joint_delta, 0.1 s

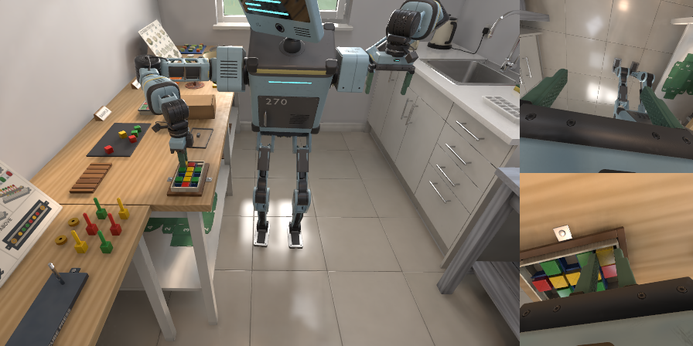R joints -41 109 62 113 -87 82 -53, 440 -390 42, -3 -2 -100, -100 -6 3, 24. L joints 30 129 27 121 -43 90 -140, 332 320 299, 0 0 -100, 0 -100 0, 110. Torso joints 394. Base. Camera 1331 -52 675, -80 -5 -60, -6 100 1

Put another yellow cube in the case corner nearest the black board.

R500500500500500500500510 B500500500
